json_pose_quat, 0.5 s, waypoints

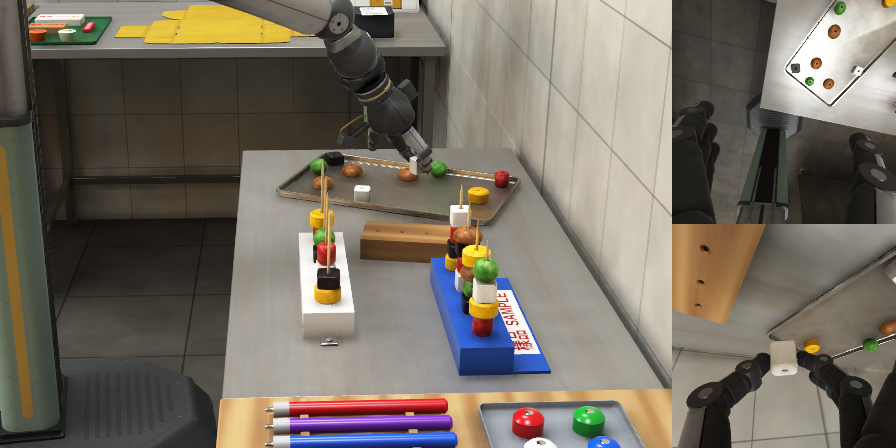R 586 -460 127, 52 16 -84, -29 96 1, 22, tips 0 -21 144, 23 106 126, 0 19 146, -23 33 146. L 482 -55 405, 0 0 -100, 0 -100 0, 126, tips 0 76 145, 23 -74 147, 0 -74 147, -23 -74 147. Base. Camera 111 -2166 717, 18 91 -37, 98 -19 0
{"right": {"position": [0.586, -0.460, 0.127], "rotation": [0.282, -0.141, 0.948, 0.045], "gripper": 0.022, "thumb": [0.000, -0.021, 0.144], "index": [0.023, 0.106, 0.126], "middle": [0.000, 0.019, 0.146], "ring": [-0.023, 0.033, 0.146]}, "left": {"position": [0.482, -0.055, 0.405], "rotation": [0.001, -1.000, 0.000, 0.001], "gripper": 0.126, "thumb": [0.000, 0.076, 0.145], "index": [0.023, -0.074, 0.147], "middle": [0.000, -0.074, 0.147], "ring": [-0.023, -0.074, 0.147]}, "base": [0.000, 0.000, 0.000]}

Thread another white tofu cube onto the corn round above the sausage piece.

{"right": {"position": [0.485, -0.512, 0.177], "rotation": [0.283, -0.005, 0.959, 0.009], "gripper": 0.008, "thumb": [0.000, -0.018, 0.143], "middle": [0.000, 0.015, 0.146], "ring": [-0.023, 0.033, 0.147]}, "left": {"position": [0.483, -0.055, 0.404], "rotation": [0.000, -1.000, 0.000, 0.001]}, "base": [0.000, -0.001, 0.000]}
